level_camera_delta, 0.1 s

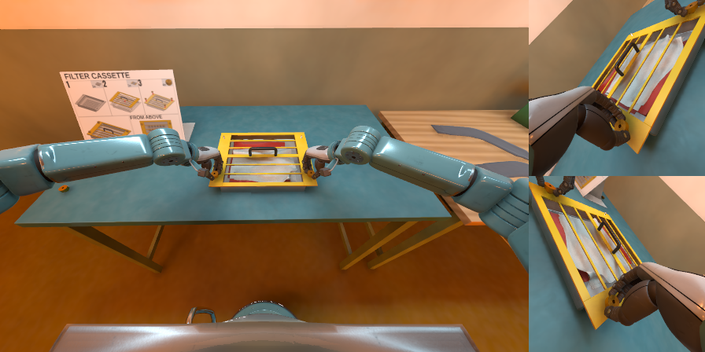R 163 462 403, 0 100 0, -43 0 90, 17, tips 15 30 124, 24 62 125, 5 61 124. L -173 462 401, -1 100 0, -37 -1 -93, 17, tips 16 -29 124, 24 -60 125, 5 -61 125. Base. Head 0 50. Camera 521, 0 77 64, 100 0 0

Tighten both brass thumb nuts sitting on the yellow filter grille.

R501500501500539501485t502517494i498491497m500493497 L499500500500537499485t502481494i498511496m500510496 B500500500 E499500
